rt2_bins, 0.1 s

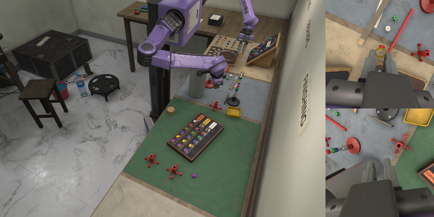R 399 -326 170, 0 44 -90, 50 -78 -38, 20. L 453 127 143, 0 -43 -90, -97 -21 10, 20. Base. Camera 546 -1312 930, -31 64 -70, 90 43 -1

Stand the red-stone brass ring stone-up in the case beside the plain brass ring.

0 131 145 135 137 137 116 200 126 104 133 120 125 124 255 128 128 128
